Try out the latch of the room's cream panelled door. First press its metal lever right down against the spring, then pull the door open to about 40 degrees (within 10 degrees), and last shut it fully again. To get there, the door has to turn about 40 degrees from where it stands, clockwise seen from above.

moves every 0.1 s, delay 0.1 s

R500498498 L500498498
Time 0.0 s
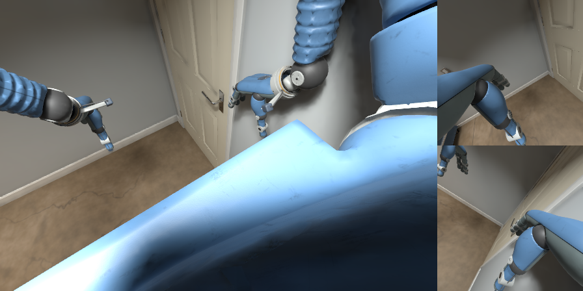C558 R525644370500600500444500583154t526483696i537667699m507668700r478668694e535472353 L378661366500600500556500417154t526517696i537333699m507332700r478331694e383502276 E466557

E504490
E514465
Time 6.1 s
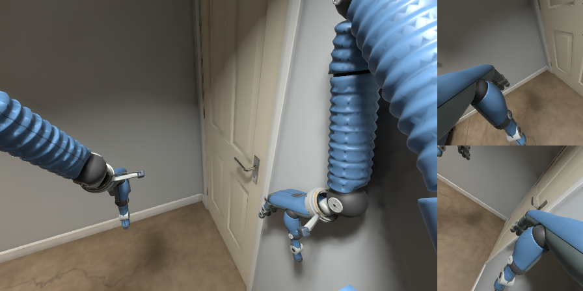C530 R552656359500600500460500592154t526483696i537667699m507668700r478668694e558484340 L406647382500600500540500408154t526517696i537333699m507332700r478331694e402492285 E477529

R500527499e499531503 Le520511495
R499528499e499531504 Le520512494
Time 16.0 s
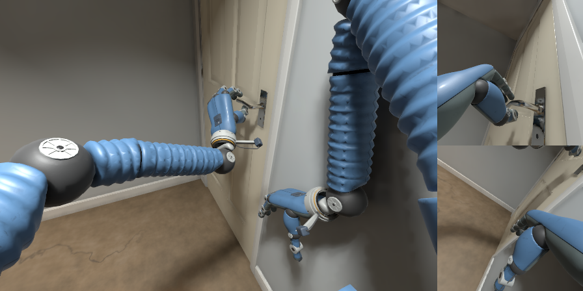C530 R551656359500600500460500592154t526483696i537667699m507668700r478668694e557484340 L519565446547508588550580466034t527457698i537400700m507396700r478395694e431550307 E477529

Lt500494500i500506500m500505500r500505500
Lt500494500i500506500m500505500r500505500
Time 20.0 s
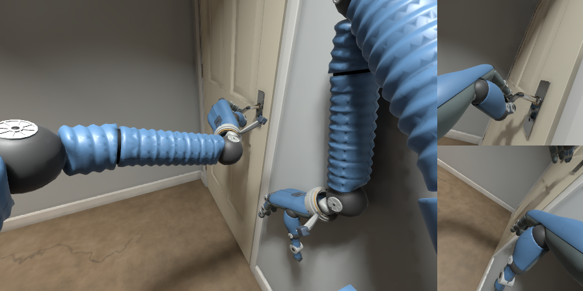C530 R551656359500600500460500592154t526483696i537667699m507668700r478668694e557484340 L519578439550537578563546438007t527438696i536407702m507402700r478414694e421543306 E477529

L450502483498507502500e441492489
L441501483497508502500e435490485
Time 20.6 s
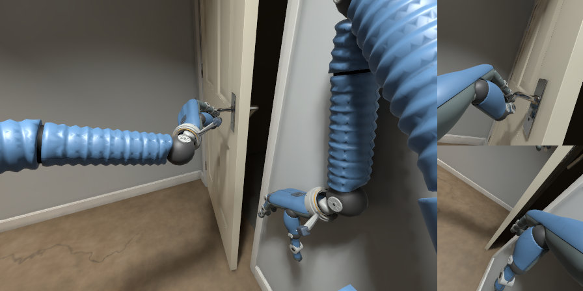C530 R551656359500600500460500592154t526483696i537667699m507668700r478668694e558484340 L489578433557541571552548430006t527438696i536408701m507403700r478414694e387536297 E477529

L427501493498508504500
L426501495499507504500
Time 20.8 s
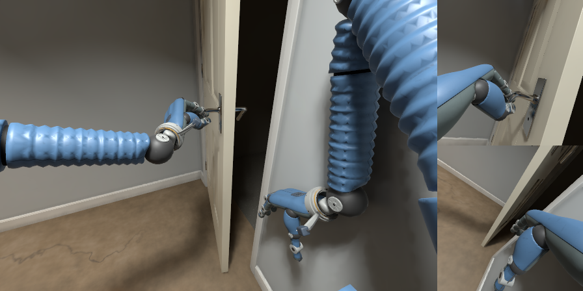C530 R551656359500600500460500592154t526483696i537667699m507668700r478668694e558484340 L477578432560543568548548427006t526437696i536408701m507403700r478414694e377535292 E477529

L426501498499507504500
L426501501499507504500
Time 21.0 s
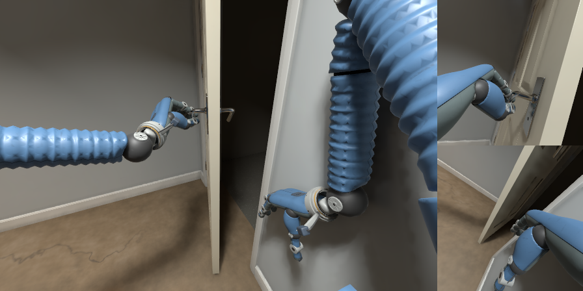C530 R551656359500600500460500592154t526483696i537667699m507668700r478668694e558484340 L469578432561544566545549425006t526437696i536408701m507404700r478414694e373535289 E477529

L425501503499507504500
L425501506500506504500
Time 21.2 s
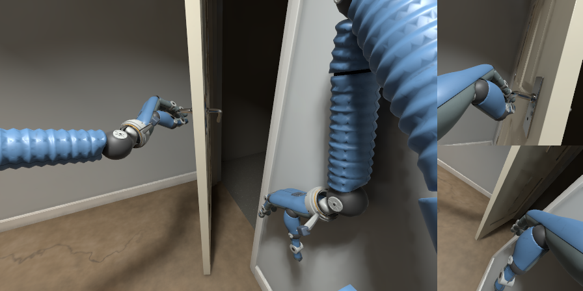C530 R551656359500600500460500592154t526483696i537667699m507668700r478668694e558484341 L454578433564546562539550423005t526437696i536409701m507404700r478414694e361536282 E477529

L425501508500506504500
L426502511500506504500
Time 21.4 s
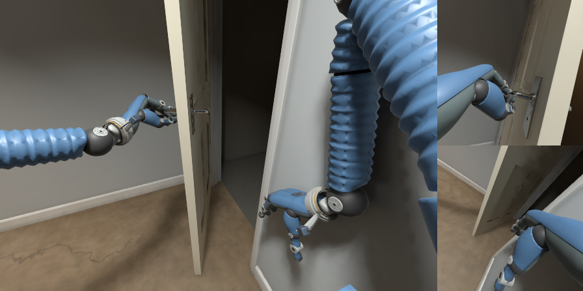C530 R551656359500600500460500592154t526483696i537667699m507668700r478668694e558484341 L446578434565547560536551422005t526437696i536409701m507404700r478414694e358538280 E477529

L427502513501505504500t505475490
L431503513501504503500
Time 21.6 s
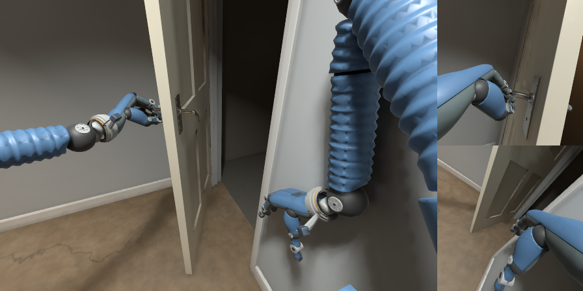C530 R552656359500600500460500592154t526483696i537667699m507668700r478668694e558484341 L435577436567548557531552420005t526437696i536409701m507404700r478414694e354544276 E477529

L437504513501503503500
L448504511501502502500
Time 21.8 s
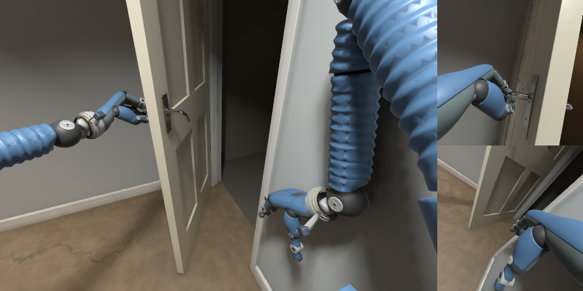C530 R552656359500600500460500592154t526483696i537667699m507668700r478668694e559484341 L425577439568550554526553419004t526436695i536410701m507404700r478414694e351553274 E477529

L461505507501501501500
L476505503
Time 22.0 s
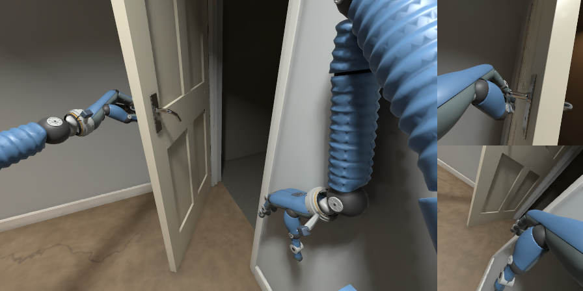C530 R552656359500600500460500592154t526483696i537667699m507668700r478668694e559484340 L417577441568551553523553419004t525436695i536410701m507403700r478414694e352562274 E477529

hold
L496503497t506478491m501513495
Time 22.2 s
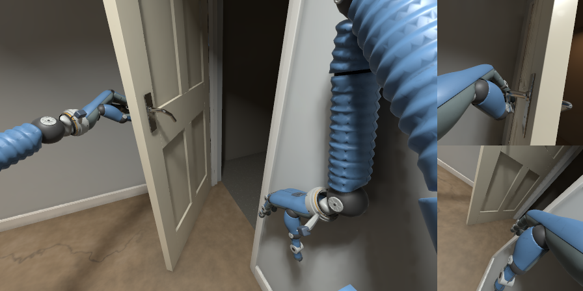C530 R552656359500600500460500592154t526483696i537667699m507668700r478668694e559484340 L413578442568550553523554419003t526435695i536409701m507403700r478414694e353567274 E477529

hold
hold
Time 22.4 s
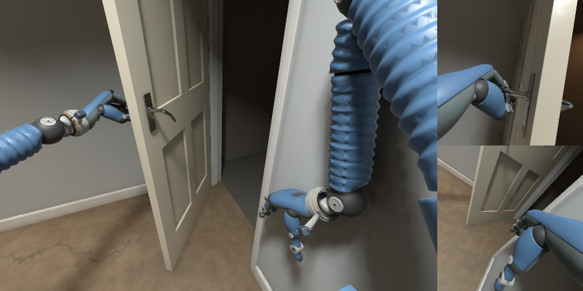C530 R552656359500600500460500592154t526483696i537667699m507668700r478668694e559484340 L413578442568550553523554419003t526435695i536409701m507403700r478414694e353568274 E477529

hold
L505502494499498500500
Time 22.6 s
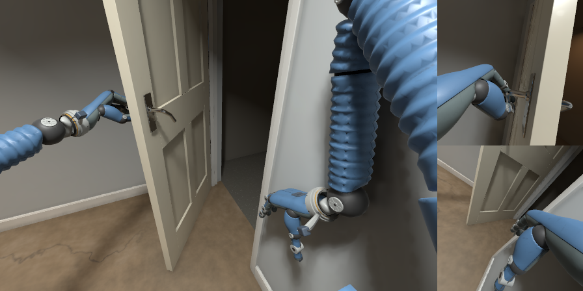C530 R552656359500600500460500592154t526483696i537667699m507668700r478668694e559484340 L413578442568550554524554419003t526435695i536409701m507403700r478414694e353568274 E477529

L516502490499497499500
L535502485499496498500
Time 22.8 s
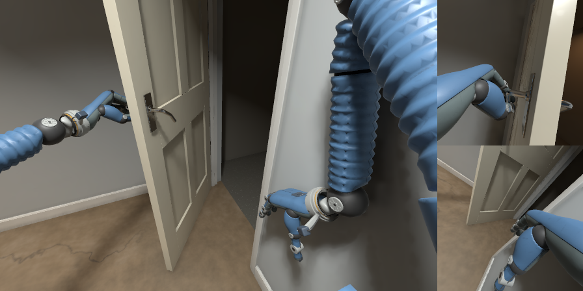C530 R552656359500600500460500592154t526483696i537667699m507668700r478668694e559484340 L414578442567550555526554420003t526435695i536409701m507403700r478414694e352565273 E477529

L551502480499496498500
Re498501501 L561502478498495497500e507444510
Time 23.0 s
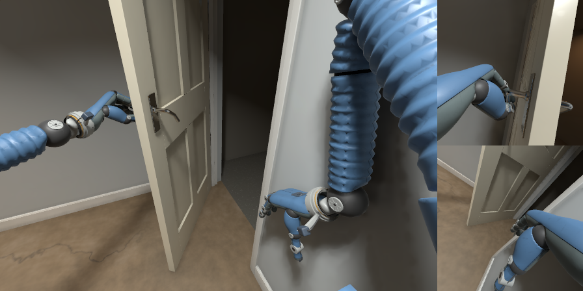C530 R552656359500600500460500592154t526483696i537667699m507668700r478668694e559484340 L419578440567548557528554421003t526435695i536410701m507403700r478414694e351562273 E477529

L565503479498495497500e516445514
L563503481497495497500e524454520
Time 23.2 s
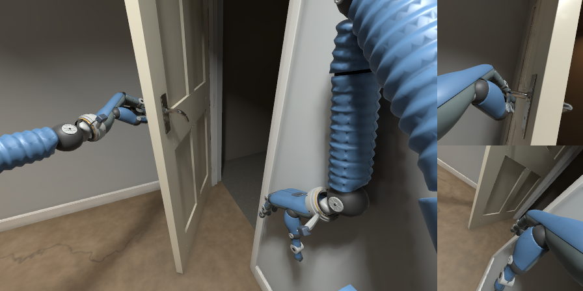C530 R552656359500600500460500592154t526483696i537667699m507668700r478668694e559484340 L429577437566547559532553422003t526435695i536410701m507403700r478414694e351552273 E477529

L561504484497496498500t507477491
L561504486497496498500
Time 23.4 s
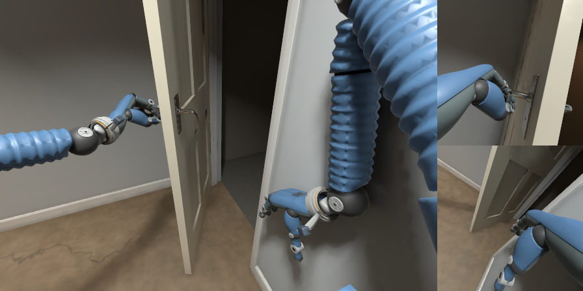C530 R552656359500600500460500592154t526483696i537667699m507668700r478668694e558484340 L440577435564546562537553423003t526436695i536410701m507403700r478414694e354543276 E477529

L563504487497496497500
L565504489498496496500
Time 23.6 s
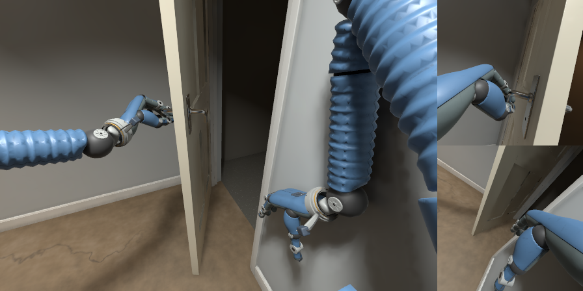C530 R551656359500600500460500592154t526483696i537667699m507668700r478668694e558484341 L449578434562545564540552424003t527436695i536410701m507403700r478414694e359537280 E477529

L567503491498497496500
L568503493499497496500e544502529
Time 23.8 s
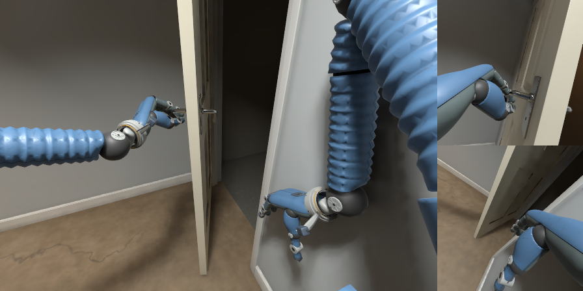C530 R552656359500600500460500592154t526483696i537667699m507668700r478668694e558484341 L462578432560544567545550426004t528436695i537410701m507403700r478414694e368532286 E477529

R500499499 L568503496499497496500e547506529
L568503498499496495500e551509529
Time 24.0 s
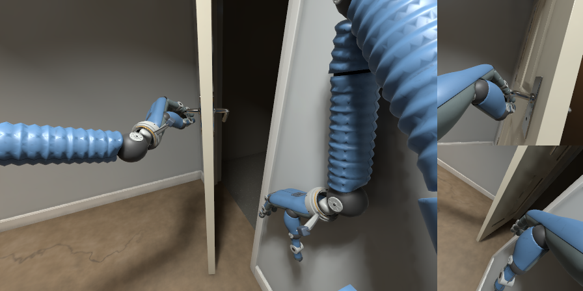C530 R552656359500600500461500592154t526483696i537667699m507668700r478668694e558484341 L470578432559544568547550427004t528436695i537410701m507403700r478414694e372531288 E477529

L568503500499496495500e553514528
R499498499 L567504501500496495500e555516526
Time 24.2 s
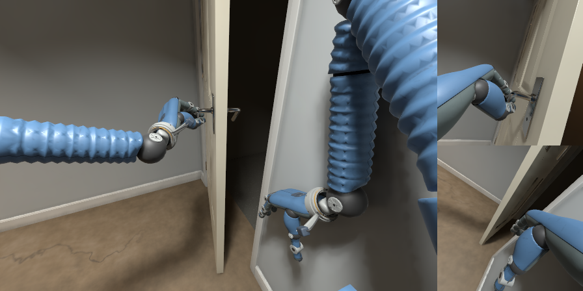C530 R551656359500600500460500592154t526483696i537667699m507668700r478668694e558484341 L483578433556543571552549430004t528437696i536411701m507403699r478414694e385531295 E477529

L567504503500497495500e557518524
L564504505501499493500e554523521
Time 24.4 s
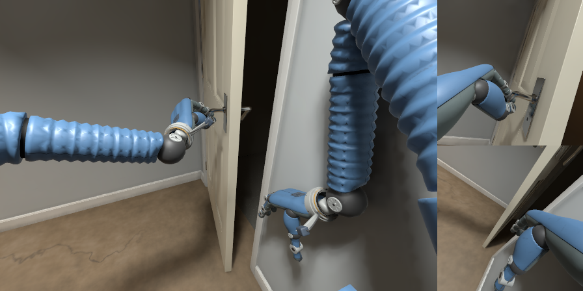C530 R551656359500600500460500592154t526483696i537667699m507668700r478668694e557484341 L493578434554542573555548432004t529437696i537411701m507403699r478414694e394533299 E477529

L560503507501501492500e550526518
L553503507501500493500e547527515
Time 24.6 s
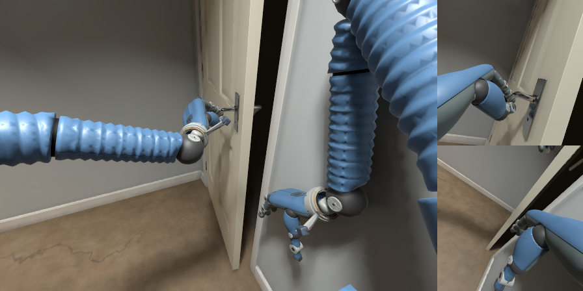C530 R551656359500600500460500592154t526483696i537667699m507668700r478668694e557484341 L503578436554540574557547433005t529437696i536411701m507403699r478414694e403535302 E477529

L547503506500498495500t503475490i499521492
L539503505500497496500
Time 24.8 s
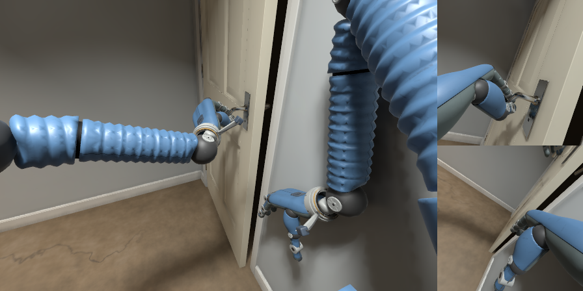C530 R551656359500600500460500592154t526483696i537667699m507668700r478668694e557484340 L509578437554538575559546434005t529438696i536411701m507403699r478414694e407537303 E477529

L533503504500497497500
R500498499 L527503502500498497500
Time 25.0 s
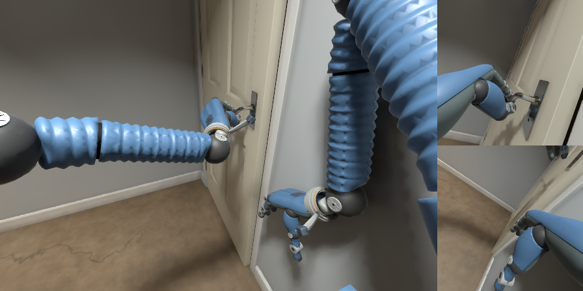C530 R551656359500600500460500592154t526483696i537667699m507668700r478668694e557484340 L516578439551538577562546436005t529438696i537411701m507402699r478414694e418539305 E477529

L523503501
L520503501500500497500
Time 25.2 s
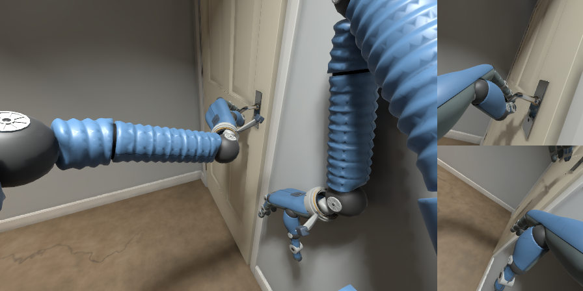C530 R551656359500600500460500592154t526483696i537667699m507668700r478668694e557484340 L519578440550538578563546437005t529438696i537411701m507402699r478414694e420539306 E477529

L518503501500500497500
L517503500
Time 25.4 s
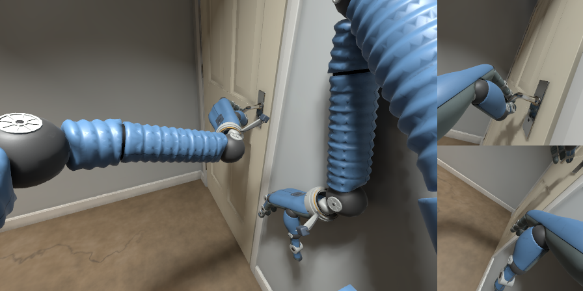C530 R551656359500600500460500592154t526483696i537667699m507668700r478668694e557484340 L522578441549538579564546438005t529438696i537411701m507402699r478414694e426541306 E477529

L515502500500500498500
L510500501503501499500t502474490
